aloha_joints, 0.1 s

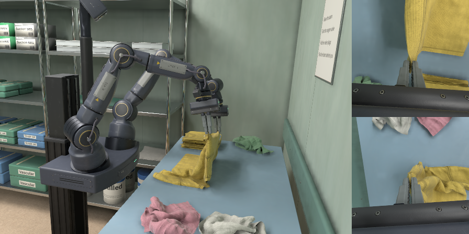R joints -54 44 -43 73 -10 70 112, 547 -73 1085, 24 -25 -94, -97 -3 -24, 4. L joints 6 30 10 84 -29 62 -76, 547 249 1002, 13 -1 -99, -99 1 -13, 5. Torso joints 514. Base. Camera 708 -1173 1409, -25 94 -24, 96 27 3
[0.099, 0.528, 0.177, 1.464, -0.499, 1.081, -1.335, 0.04, -0.947, 0.768, -0.745, 1.281, -0.170, 1.217, 1.956, 0.03, 0.514, 0.000, 0.000, 0.000]

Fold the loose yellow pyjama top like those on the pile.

[0.100, 0.598, 0.170, 1.407, -0.510, 1.063, -1.339, 0.06, -0.891, 0.825, -0.727, 1.236, -0.151, 1.188, 1.942, 0.01, 0.513, 0.000, 0.000, 0.000]
